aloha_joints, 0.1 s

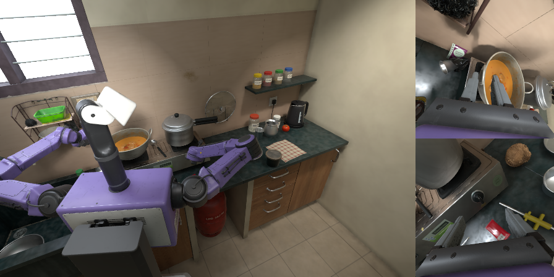R joints 115 56 45 120 26 52 89, 564 -219 165, 68 8 -73, -12 -97 -22, 89. L joints 146 82 40 110 69 53 50, 592 385 333, 74 -14 -65, 30 -80 52, 30. Torso joints 818. Base. Camera -432 -299 974, 83 -1 -55, -4 -100 -5
[2.545, 1.424, 0.694, 1.921, 1.200, 0.925, 0.868, 0.32, 2.007, 0.975, 0.785, 2.097, 0.460, 0.910, 1.546, 0.95, 0.818, 0.000, 0.000, 0.000]

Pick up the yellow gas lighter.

[2.546, 1.425, 0.694, 1.922, 1.198, 0.926, 0.869, 0.32, 2.063, 1.070, 0.662, 2.191, 0.376, 1.098, 1.514, 0.95, 0.818, 0.000, 0.000, 0.000]
